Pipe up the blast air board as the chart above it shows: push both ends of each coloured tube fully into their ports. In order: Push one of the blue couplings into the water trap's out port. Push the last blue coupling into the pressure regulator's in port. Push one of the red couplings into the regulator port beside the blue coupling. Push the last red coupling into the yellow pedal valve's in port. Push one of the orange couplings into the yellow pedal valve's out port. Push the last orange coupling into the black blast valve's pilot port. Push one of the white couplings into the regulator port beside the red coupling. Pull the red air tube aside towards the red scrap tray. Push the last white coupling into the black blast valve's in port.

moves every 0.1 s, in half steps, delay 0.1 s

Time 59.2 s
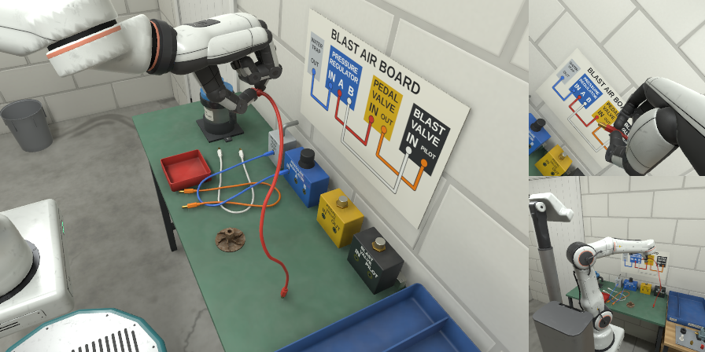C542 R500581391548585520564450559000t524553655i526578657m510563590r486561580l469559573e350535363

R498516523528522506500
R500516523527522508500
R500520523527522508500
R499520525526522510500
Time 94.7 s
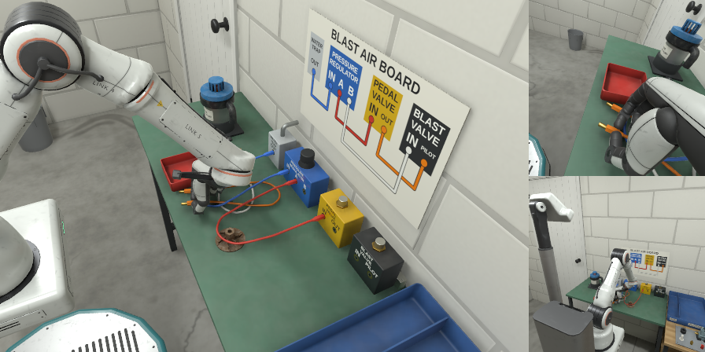C542 R454694436470595494479500598000t525552654i526578656m509562597r486557587l470557578e423557384

R499470497m500500496r500501496l500501497
R499472497m500500496r500501496l500501497
Rt500504499m500501497r499501497
R498494499
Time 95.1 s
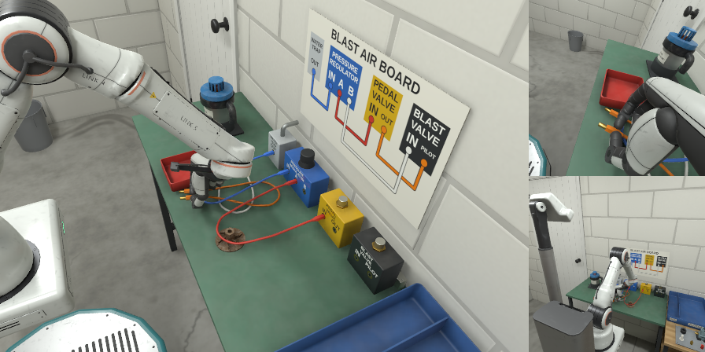C542 R454688436470595494479500598000t525552654i526578656m509562592r486558582l469559574e420555382

Rm500502499r499502499l500500499
hold
R500492500501500498500t501504498i501495498r500502499
R504462508503498492500t501508496i502492496r500501500l501500500
R505430515506496485500t501509496i502490495r500501499
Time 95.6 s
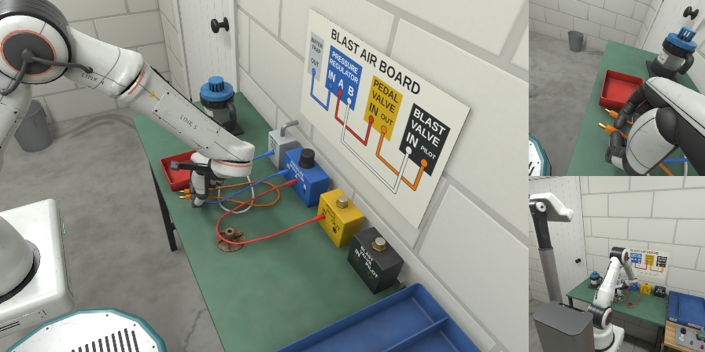C542 R454688436470595494479500598000t525552654i526578656m509564591r486560581l469559573e419554382

R508406520507496481500t501511495i502489494m500500499
R510398521509496480500t501510495i501491495l500500499
R510394519510496478500t501512494i502489494r500501499
R508394518510496478500t502514493i503487492m500500499
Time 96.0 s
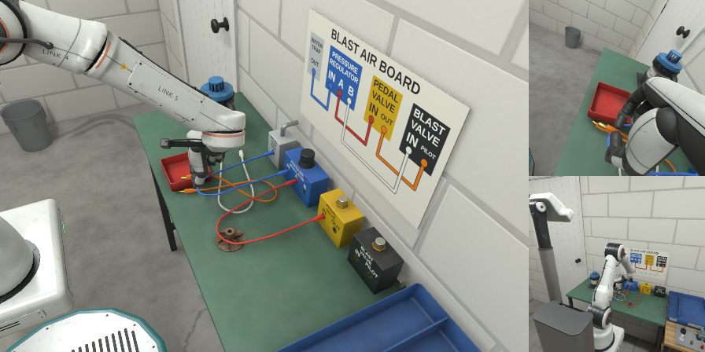C542 R457670441483598498476498597000t525552654i526578656m509564590r486560580l469559573e407545379

R509394516510496478500t502516492i503485491
R510398514509498480500i502484491
R510396512510498478500t502517491i502484490m500500501l501500501
R510396512510498478500i504483490
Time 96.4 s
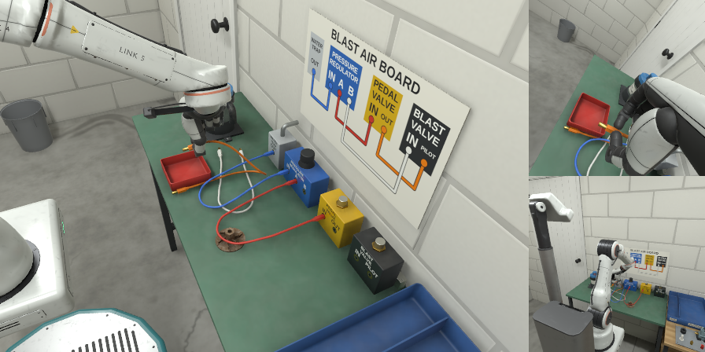C542 R460648445500600505474495596000t524553654i526578657m509564589r486561580l469559572e391538373

R510396508510498478500t502518491i500483489r500500501
R512394507512498479500t504518490i498483489
R511396504512500479500t505519489i504482488
R512398502510502478500
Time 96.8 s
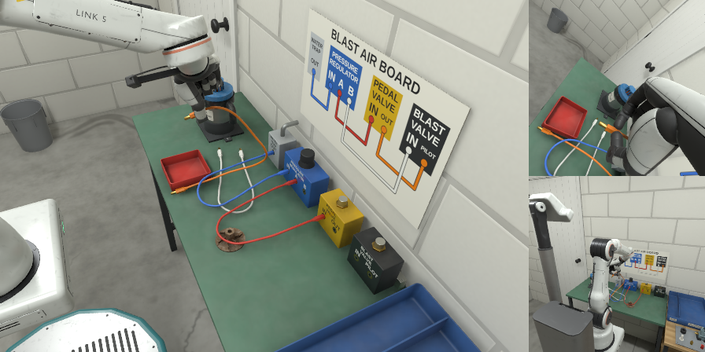C542 R463625448517598513471492595000t523553655i526578657m509564590r486561581l469559573e378534367

R511396498510502478500t505520489i504481488r499500499
R513396494509502480500
R514398490509502480500t505521488i504480487m500500499l500500499
R516398487510504478500
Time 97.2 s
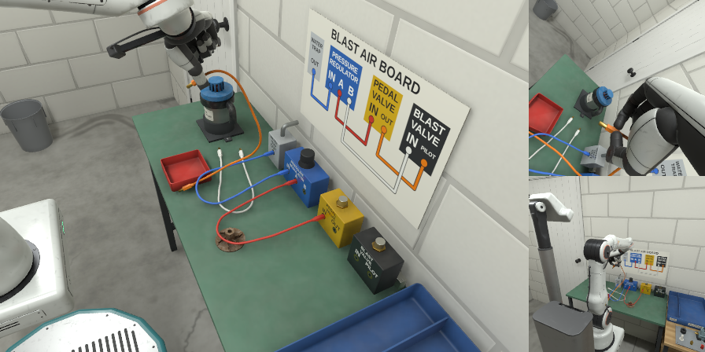C542 R467602448532592520471489595000t524553655i526578657m509564590r485561581l469559573e368534362

R515400482510504478500
R516400478508506479500
R519402471507508481500
R520408463507510481500
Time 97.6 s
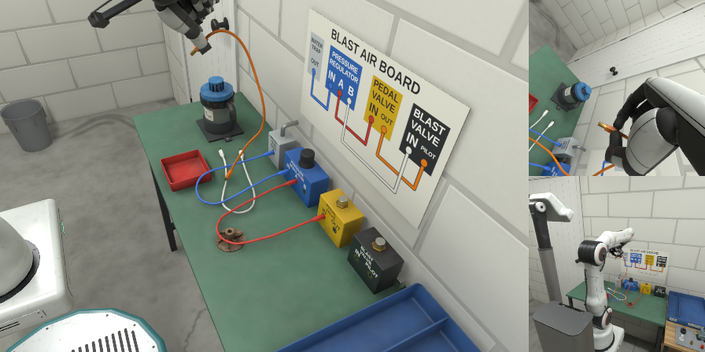C542 R472580445547585525472487595000t525553655i527578657m509564589r485561580l469559572e360534359

R524412453507512481500
R526418446506514483500
R533430433504516484500
R536446426502520488500
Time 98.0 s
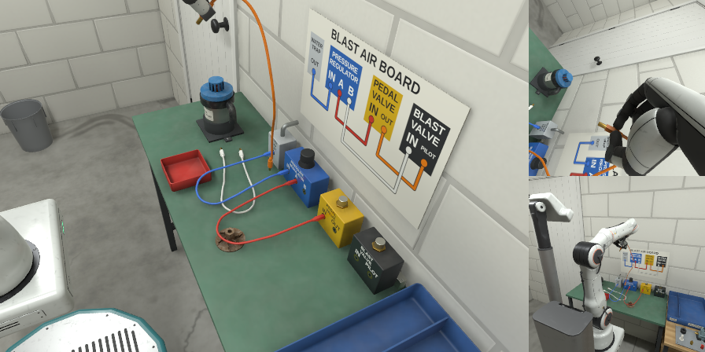C542 R477560436560576525478485597000t525553655i527578657m509564589r485561580l469559572e355534358

R536466424505524493500
R534488431509524499500
R528502446516526504500
R521508461521528508500
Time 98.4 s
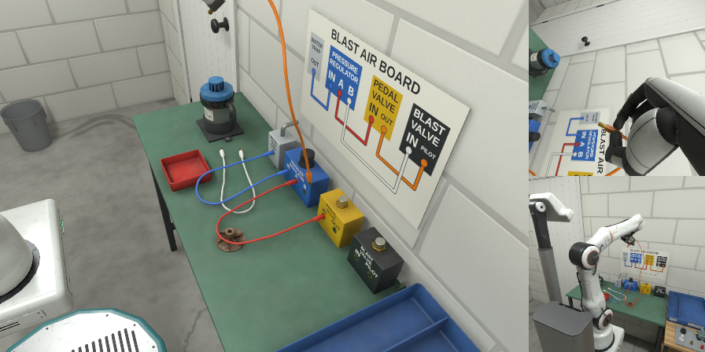C542 R485552420566572519493481598000t525553655i527578657m509564589r485561580l469559572e351535359

R515510469523528508500
R514512473524526509500
R513512475524526509500
R513514475524526509500
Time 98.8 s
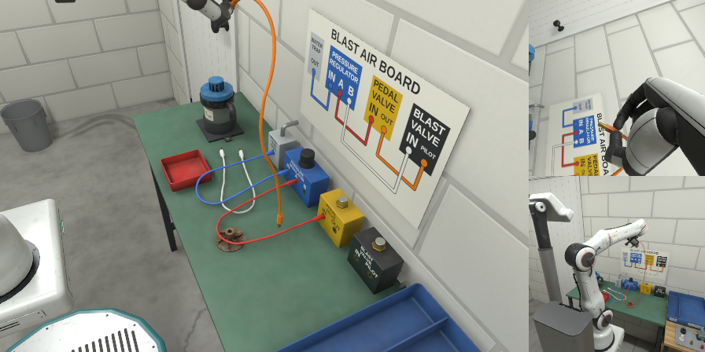C542 R490554413565574518514465593000t525553655i527578657m509564589r485561580l469559572e347536360

R512516479524524509500
R511516481524524509500
R512518479524524509500
R512518479526524510500
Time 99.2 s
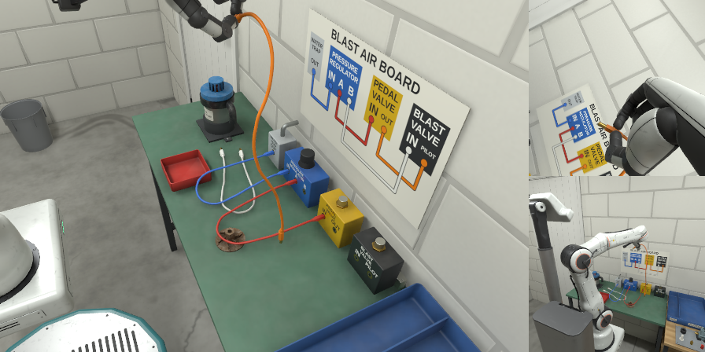C542 R492558408563575521533450580000t525553655i527578657m509564589r485561580l469559572e343537360

R511518481526524510500
R511520483524524509500
R511522483524524509500
R511522483526522512500
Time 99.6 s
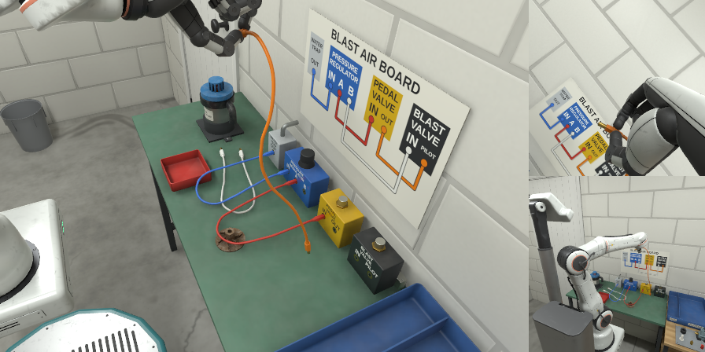C542 R495562404561575525551439561000t525553655i527577657m509564589r485561580l469559572e340537361

R513522483526522512500
R513524483526524512500
R512526485524524511500
R512526485524522511500
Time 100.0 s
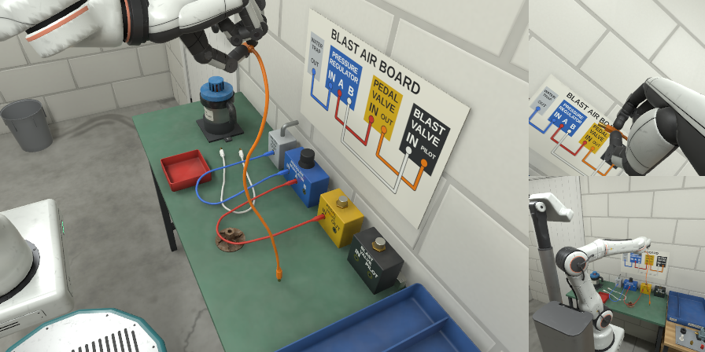C542 R498567401558575530565434538000t525553655i527577657m509564589r485561580l469559572e338538360

R512528485526524512500
R512528485526524512500
R511528487525524513500
R513530488523524513500
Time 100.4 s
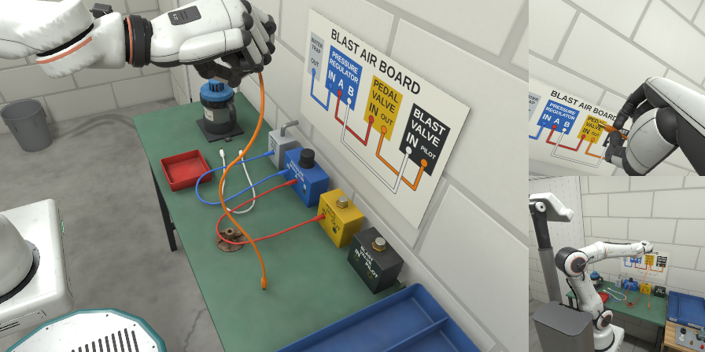C542 R500573398557574535576436513000t525553655i527577657m509564589r485561580l469559572e338538360

R516538487520524514500
R516546485519526513500
R520552486514528514500
R521560489513530517500
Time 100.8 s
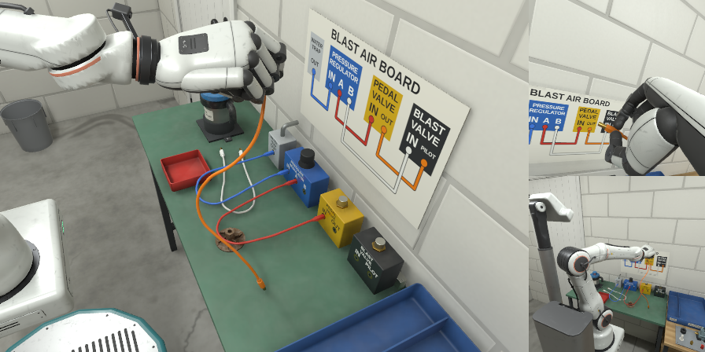C542 R503581395556574537582444488000t525553655i527578657m509564589r485561580l469559572e340537358

R521556490513530517500
R518554492515530516500
R515550493518528515500
R515548493518528515500
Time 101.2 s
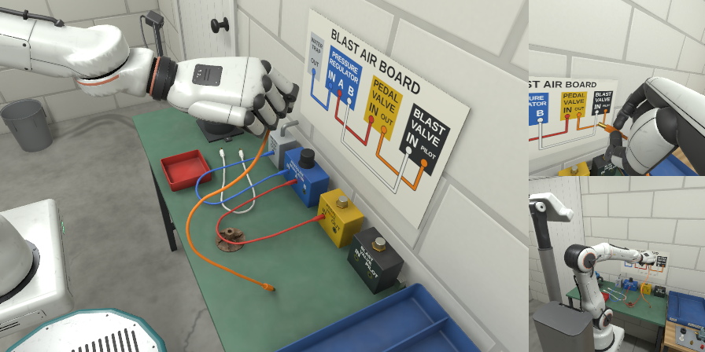C542 R508594393554577533583458463000t525553655i527578657m509564589r485561580l469559572e347536357

R517548494517528517500
R515546495515526516500
R510528497509514510500
hold
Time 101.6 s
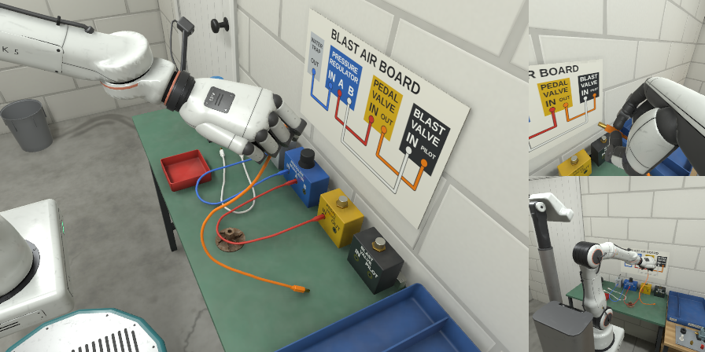C542 R511605392552579533577474442000t525553655i527578657m509564589r485561580l469559572e356534359

hold
R498496499498500499500t504517491i503484490m500501499r500501498l500501499
R498498499t503513493i502488492m500501498r500502497
Rt503510495i502491495
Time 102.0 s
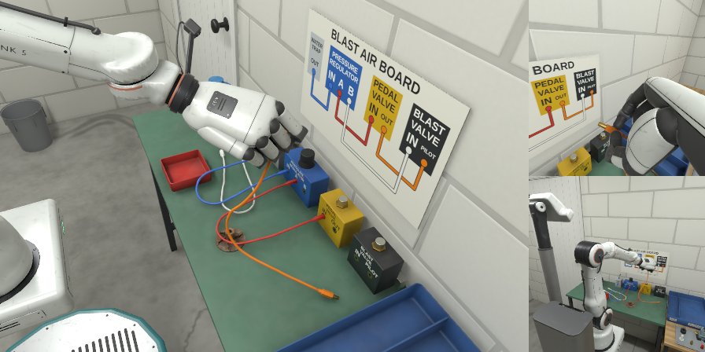C542 R511606391551579533576476440000t525552655i526578657m509564589r485561580l468559572e357534359

Rr500500499
Rm500500501r500499501
hold
R503508499504506501500t501508496i501493496l501500501
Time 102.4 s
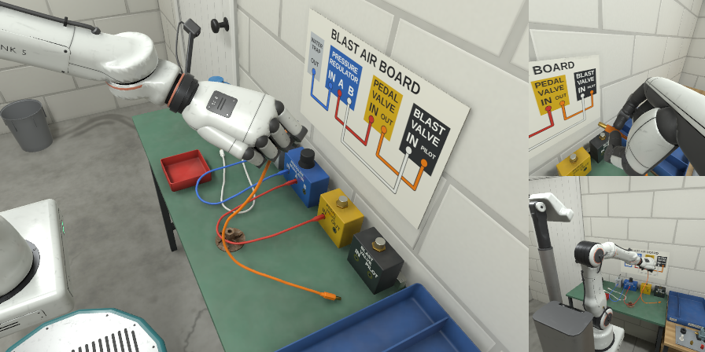C542 R511606391551579533576476440000t526552655i526578657m509565587r486562578l468560571e357534359

R509530499510516508500t501507496i501494496
R515550499513526516500t501506497i501495497
R518560498515530518500i501494497
R520564499513530517500t500507496i501494496
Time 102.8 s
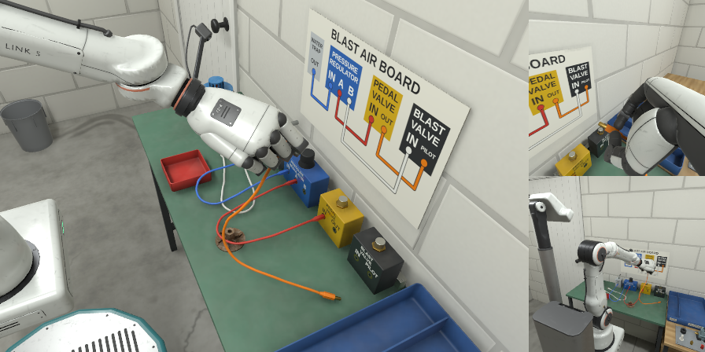C542 R513612391550580532570484431000t526552655i526578656m509565588r486561579l468560572e363534360

R519566501511530517500t500508496i501493496
R521572501511530517500t501509496
R524580504508530518500i502492496
R526590505506526519500t501510496
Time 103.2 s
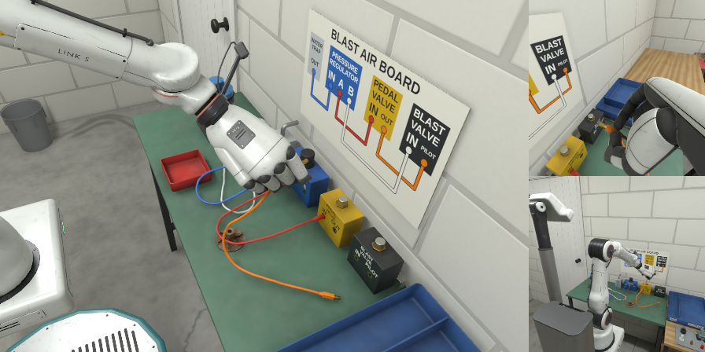C542 R517627391547584529553499416000t526552655i526578656m509565588r486561579l468560572e378534366

R527596508500514517500t501509496
R527598508494504515500
R527598512493498512500
R527598514495498513500
